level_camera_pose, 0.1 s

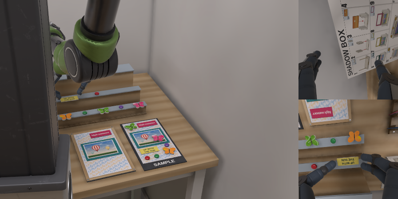R -238 651 1092, 0 100 0, -93 0 -37, 54, tips 0 -36 134, 12 35 135, -12 35 135. L -710 455 1052, -31 71 63, 1 66 -75, 126, tips 0 75 145, 12 -74 147, -12 -74 147. Camera 740, 3 51 86, 100 -5 0
R441663523500600500407500463054t500500500i500500500m500500500 L323614513469571563501566425126t500500500i500500500m500500500

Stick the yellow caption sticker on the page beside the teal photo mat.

R440665525500600500407500463055
